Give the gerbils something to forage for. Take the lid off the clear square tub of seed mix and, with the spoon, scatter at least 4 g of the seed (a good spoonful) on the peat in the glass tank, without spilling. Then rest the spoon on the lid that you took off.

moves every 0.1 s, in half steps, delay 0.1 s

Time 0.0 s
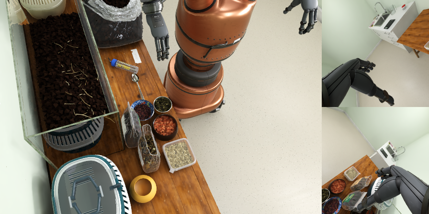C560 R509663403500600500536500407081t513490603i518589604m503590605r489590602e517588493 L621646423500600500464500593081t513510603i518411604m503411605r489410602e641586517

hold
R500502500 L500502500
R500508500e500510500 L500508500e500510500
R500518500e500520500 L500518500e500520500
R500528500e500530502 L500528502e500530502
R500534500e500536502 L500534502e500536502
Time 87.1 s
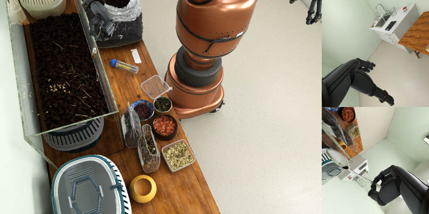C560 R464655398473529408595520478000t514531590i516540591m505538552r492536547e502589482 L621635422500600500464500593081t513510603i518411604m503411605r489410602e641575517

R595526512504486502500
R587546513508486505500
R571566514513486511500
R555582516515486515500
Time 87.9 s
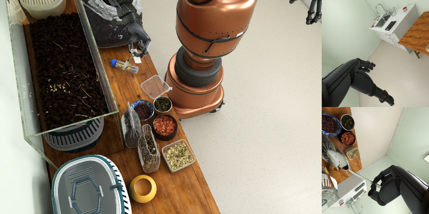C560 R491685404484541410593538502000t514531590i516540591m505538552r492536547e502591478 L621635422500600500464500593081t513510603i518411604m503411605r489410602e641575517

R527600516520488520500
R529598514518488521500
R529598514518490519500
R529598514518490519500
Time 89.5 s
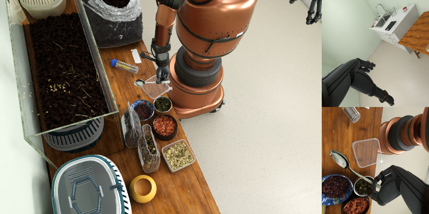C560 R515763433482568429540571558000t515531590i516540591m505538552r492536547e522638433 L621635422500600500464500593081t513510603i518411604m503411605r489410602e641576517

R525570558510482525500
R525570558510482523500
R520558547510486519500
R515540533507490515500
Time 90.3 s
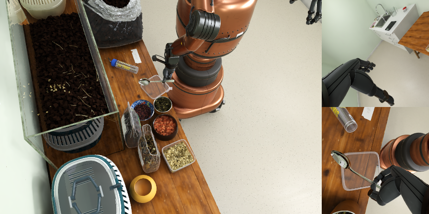C560 R520780447478571433516571569000t515531590i516540591m505538552r492536547e547661429 L621635422500600500464500593081t513510603i518411604m503411605r489410602e641576517

hold
R502504502504500502500
R500508502508500503500
R500510500508498505500
R500510500508498505500
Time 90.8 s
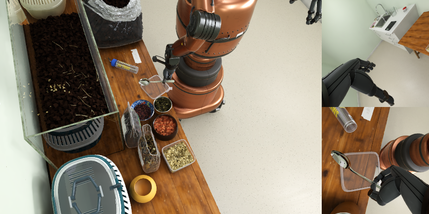C560 R520782447477573435515568571000t515531590i516540591m505538552r492536547e549662429 L621635422500600500464500593081t513510603i518411604m503411605r489410602e641576517

R500510500508500505500
R498508502510500503500
R498510502510500503500
R500510500508500503500
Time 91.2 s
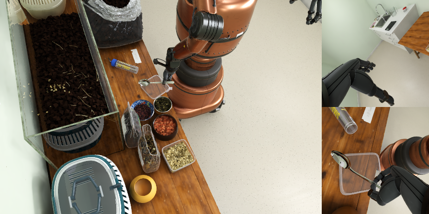C560 R520784447475576440513564576000t515531590i516540591m505538552r492536547e550663429 L621635422500600500464500593081t513510603i518411604m503411605r489410602e641576517

R500510500508498505500
R500510500508498505500
R500510502508500503500
R500510500508500503500
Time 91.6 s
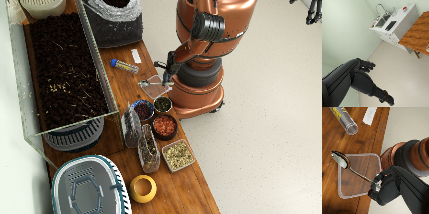C560 R520786448473579445510559580000t515531590i516540591m505538552r492536547e552664429 L621635422500600500464500593081t513510603i518411604m503411605r489410602e641576517

R498510500506500503500
R498510500506500503500
R500510502
R500510500502500502500
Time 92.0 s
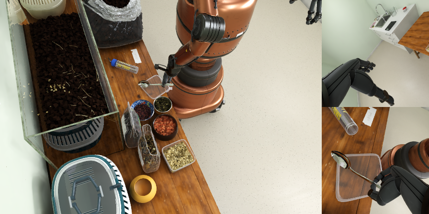C560 R520789448472581449509555583000t515531590i516540591m505538552r492536547e553666430 L621635422500600500464500593081t513510603i518411604m503411605r489410602e641576517

R500510502502500502500
R500508500
R500506500
R500504500502500500500
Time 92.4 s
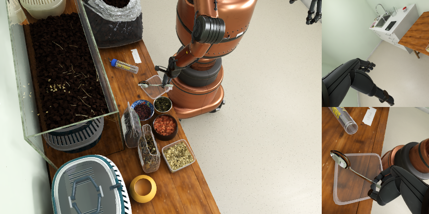C560 R520791448471582450509554584000t515531590i516540591m505538552r492536547e553668430 L621635422500600500464500593081t513510603i518411604m503411605r489410602e641576517

R500498500500500500500
hold
Rt504515491i503487490
hold
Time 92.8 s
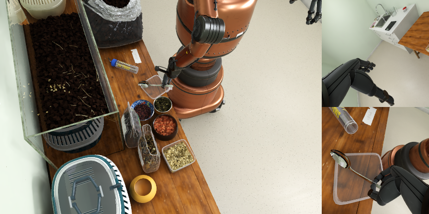C560 R520791448471582450509554584000t515531590i516540591m505538552r492536547e553668430 L621635422500600500464500593081t513510603i518411604m503411605r489410602e641576517

hold
hold
Rt503512493i502489492
Rt501505498i501496497
Rt500499500i500501500
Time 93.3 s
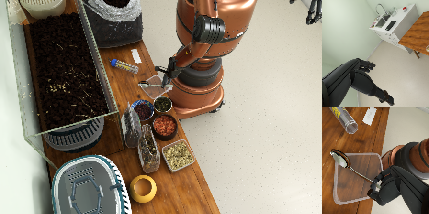C560 R520791448471582450509554584000t515531590i517540591m505538552r492536547e553668430 L621635422500600500464500593081t513510603i518411604m503411605r489410602e641576517

Rt500497500i500502501
Rt500495500i499504501
Rt500488500i498517500m500499504r500499503
Rt499487500i497519499m500498506r500499504
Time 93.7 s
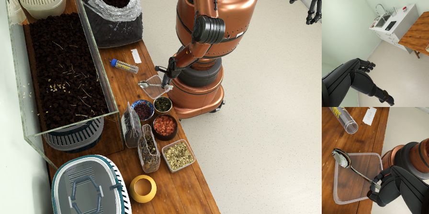C560 R520791448471582450509554584001t515527590i516542592m505538552r492536547e553668430 L621635422500600500464500593081t513510603i518411604m503411605r489410602e641576517

R500502502t499493500i497520499m500498505r500499504
Rt500503500i498517501m500500505r500499505
Rt500506500i497515502m500500505r500499505
Ri497514504
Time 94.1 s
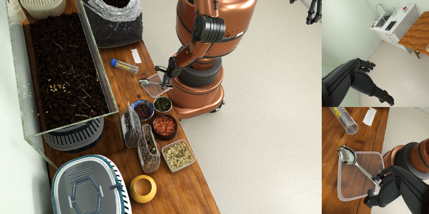C560 R520790447471582450509554584013t514520591i515553587m505536559r492534552e553667430 L621635422500600500464500593081t513510603i518411604m503411605r489410602e641575517

R500506504500500500500i497514504m500500502
Ri497513505
hold
Ri498509505
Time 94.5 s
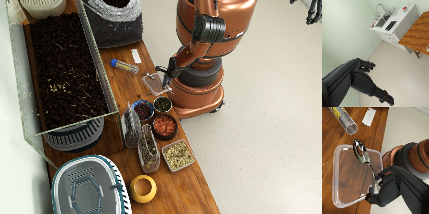C560 R521790448471582451509553584012t514523591i514559589m505536562r492534555e553667430 L622635423500600500464500593081t513510603i518411604m503411605r489410602e641576517

hold
Ri498508505
Ri498508505
Ri498507505
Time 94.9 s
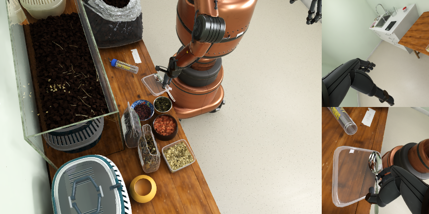C560 R521790448471582451509553584012t514523591i514558591m505536562r492534555e553667430 L622635423500600500464500593081t513510603i518411604m503411605r489410602e641576517

hold
hold
Ri498507504
hold
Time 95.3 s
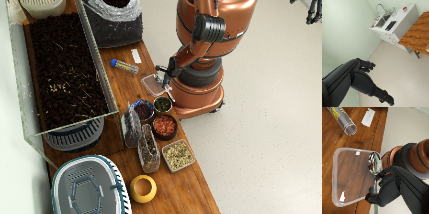C560 R521790448471583451509553584011t514523591i514557592m505536562r492534555e553667430 L622635423500600500464500593081t513510603i518411604m503411605r489410602e641576517

hold
hold
R494508497
R494504497i499507503
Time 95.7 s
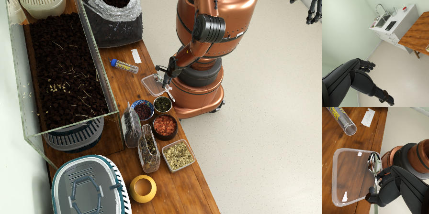C560 R521790449471583452509553584011t514523591i514557592m505536562r492534555e553667430 L622635423500600500464500593081t513510603i518411604m503411605r489410602e641576517

R492502497
R490502499i499506502
R488502499i499504502
R486500499i499503501
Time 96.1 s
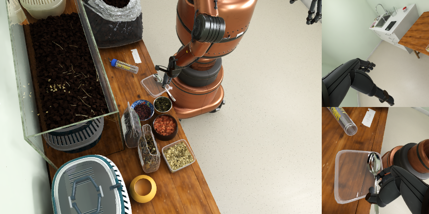C560 R520789448471582451509553584012t514523591i514559594m505536562r492534555e552666430 L622635422500600500464500593081t513510603i518411604m503411605r489410602e641576517

R484502497
R484502497i500501499
R486502495i500500499
R488502495
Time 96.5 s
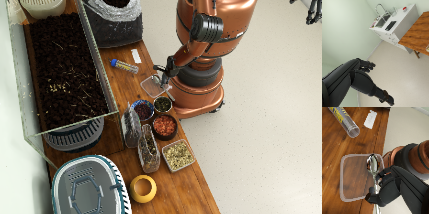C560 R517789448471582451509553584013t514523591i514560594m505536562r492534555e550666430 L621635422500600500464500593081t513510603i518411604m503411605r489410602e641576517

R490502497i500499499
R492502497i500499499
Ri500498499
hold
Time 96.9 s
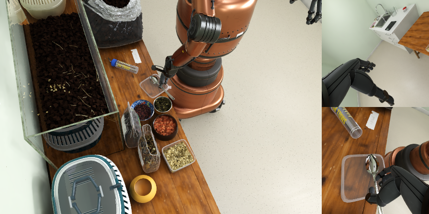C560 R516789447471582451509553584012t514523591i514558592m505536562r492534555e549666429 L621635422500600500464500593081t513510603i518411604m503411605r489410602e641576517

Ri500498499
hold
hold
Ri500499500
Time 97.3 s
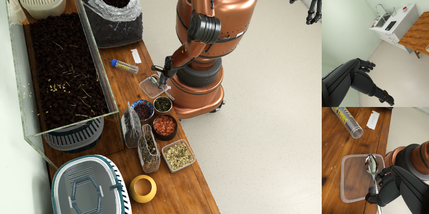C560 R516789447471582450509554584011t514523591i514557591m505536562r492534555e549666430 L621635422500600500464500593081t513510603i518411604m503411605r489410602e641576517

hold
R500498500i500499500
R502496502
R504494504
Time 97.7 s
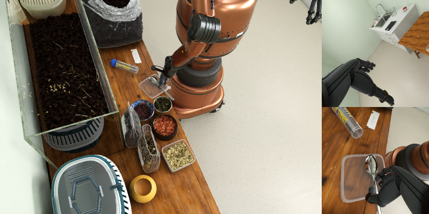C560 R516789447471582450509554584011t514523591i514556591m505536562r492534555e549666429 L621635422500600500464500593081t513510603i518411604m503411605r489410602e641576517

R506492505
R506488505
R504482504
R502472502
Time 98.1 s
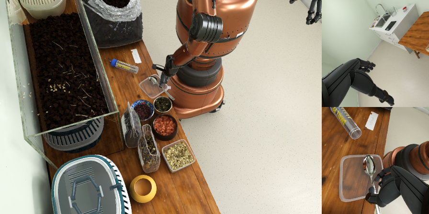C560 R517787448471582450509554584011t514523591i514556591m505536562r492534555e551664429 L621635422500600500464500593081t513510603i518411604m503411605r489410602e641576517

R500466502
R500466498
R500470498
R500482498
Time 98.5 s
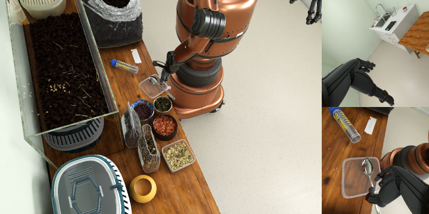C560 R517780448471582450509554584011t514523591i514556591m505536562r492534555e551657429 L621635422500600500464500593081t513510603i518411604m503411605r489410602e641576517

hold
hold
R500484500t499494500i499506500
R502464498t498484503i498518504
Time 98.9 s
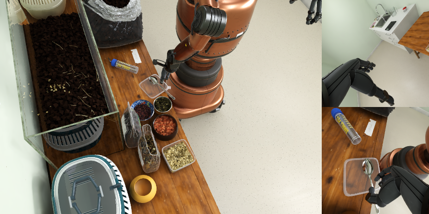C560 R517778448471582450509554584011t514523591i514556591m505536562r492534555e551655428 L621635422500600500464500593081t513510603i518411604m503411605r489410602e641576517

R503444494t498483507i498520508
R505432490t499486507
R512428479t500492504
R519430468t500495502
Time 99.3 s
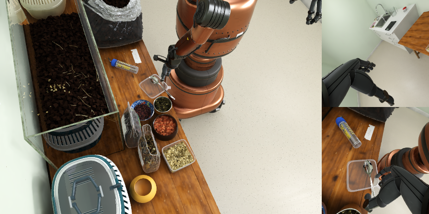C560 R518766446471582450508554584038t512506597i512576599m505536562r492534555e552640429 L621635422500600500464500593081t513510603i518411604m503411605r489410602e641576517

R526438456
R534444447
R535450443
R535452443
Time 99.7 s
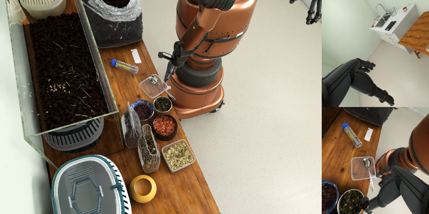C560 R524753436471582450508554584042t513502599i512577599m505536562r492534555e553625433 L621635422500600500464500593081t513510603i518411604m503411605r489410602e641576517

R530460451
R521472466
R510486481
hold
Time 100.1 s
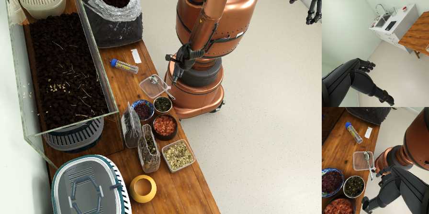C560 R530745426471582450508554584042t513502599i512577599m505536562r492534555e553619436 L621635422500600500464500593081t513510603i518411604m503411605r489410602e641576517

hold
hold
hold
hold
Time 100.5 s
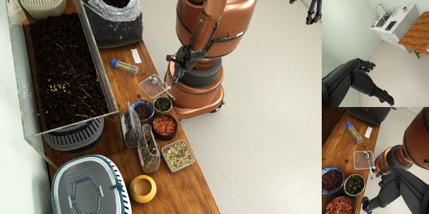C560 R530745426471582450508554584042t513502599i512577599m505536562r492534555e553619436 L621635422500600500464500593081t513510603i518411604m503411605r489410602e641576517

hold
hold
hold
hold
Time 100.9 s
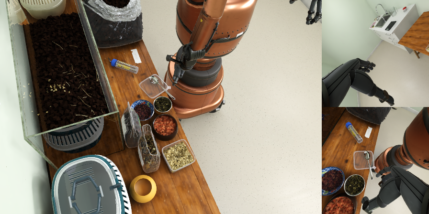C560 R530745426471582450508554584042t513502599i512577599m505536562r492534555e553619436 L621635422500600500464500593081t513510603i518411604m503411605r489410602e641576517

done
